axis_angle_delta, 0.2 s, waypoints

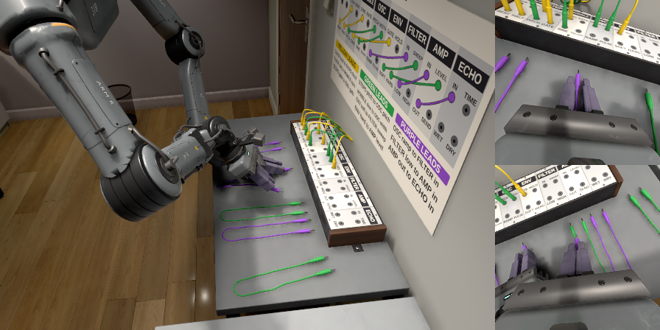R 419 -126 88, 62 -13 -77, -20 -98 1, 6. L 469 19 18, 86 13 -50, 15 -99 0, 16. Base. Camera 334 -827 729, 3 78 -63, 99 -9 -5

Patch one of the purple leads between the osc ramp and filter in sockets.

right position: 0.0 0.0 0.0; gripper: 0.0
left rotation: 0.36 0.80 -0.49 0.1; gripper: 0.0
base: 0.0 0.0 0.0
